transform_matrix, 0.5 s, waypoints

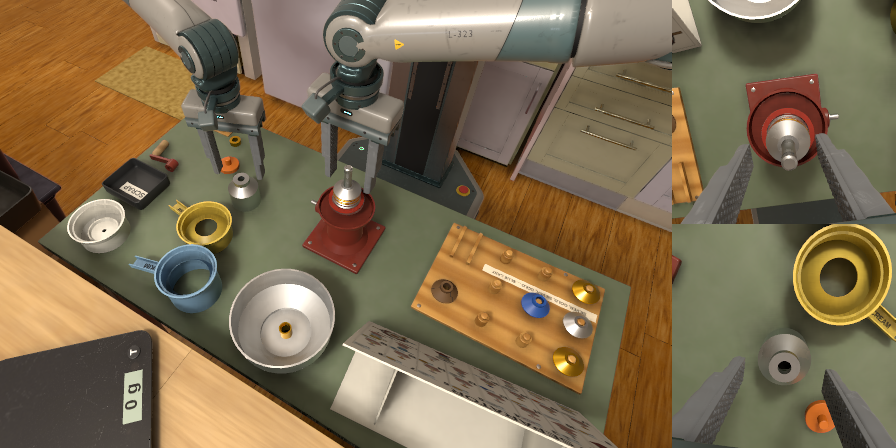R 562 -173 91, 0 0 -100, 35 -94 0, 76. L 541 65 185, 0 0 -100, 1 -100 0, 63. Base. Camera 970 275 716, -51 -28 -82, -50 87 2
right matrix: 0.937 0.349 0.000 0.562 0.349 -0.937 0.003 -0.173 0.001 -0.003 -1.000 0.091; gripper: 0.076
left matrix: 1.000 0.007 0.001 0.541 0.007 -1.000 0.000 0.065 0.001 0.000 -1.000 0.185; gripper: 0.063
base: 0.000 0.000 0.000

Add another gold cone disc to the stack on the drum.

right matrix: 0.937 0.349 0.001 0.562 0.349 -0.937 0.003 -0.172 0.002 -0.003 -1.000 0.092
left matrix: 1.000 0.008 0.000 0.550 0.008 -1.000 0.001 0.169 0.000 -0.001 -1.000 0.221
